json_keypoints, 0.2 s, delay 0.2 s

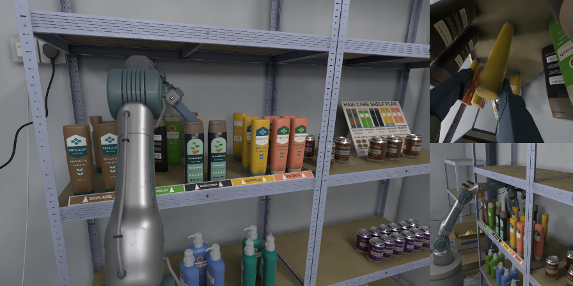R 599 -213 1212, -4 -68 -73, 100 -4 -1, 53. Base. Camera -298 -29 1333, 93 -28 -22, -29 -96 1
{"arm": {"points": [603.3, -131.3, 1299.6, 562.3, -211.2, 1212.0, 635.2, -214.3, 1211.2]}, "base": [0.0, 0.0, 0.000]}

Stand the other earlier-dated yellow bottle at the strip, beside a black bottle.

{"arm": {"points": [602.9, -132.1, 1299.6, 581.9, -212.7, 1211.7, 614.8, -214.1, 1211.3]}, "base": [0.0, 0.1, 0.000]}
